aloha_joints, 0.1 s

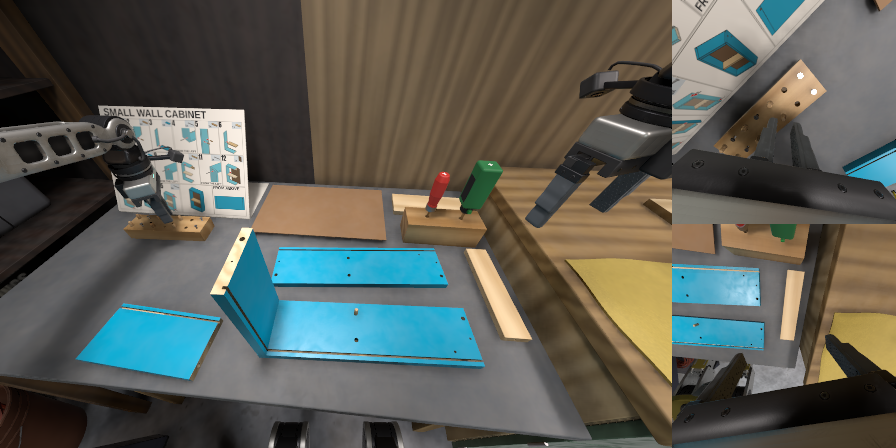R joints 129 73 -109 114 108 -102 -154, 361 -330 261, 0 0 -100, 26 -97 0, 110. L joints 95 47 -113 52 -75 77 -57, 550 434 82, 0 0 -100, -86 -50 0, 20. Torso joints 387. Base. Head 0 44. Camera 122 0 463, 72 0 -70, 0 -100 0
[1.652, 0.819, -1.965, 0.904, -1.317, 1.343, -0.997, 0.18, 2.254, 1.267, -1.905, 1.987, 1.882, -1.782, -2.687, 1.00, 0.387, 0.000, 0.000, 0.000, 0.000, 0.770]

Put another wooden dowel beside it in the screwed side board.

[1.616, 0.806, -1.961, 0.880, -1.314, 1.316, -1.007, 0.18, 2.254, 1.266, -1.905, 1.987, 1.882, -1.781, -2.687, 1.00, 0.387, 0.000, 0.000, 0.000, 0.000, 0.769]
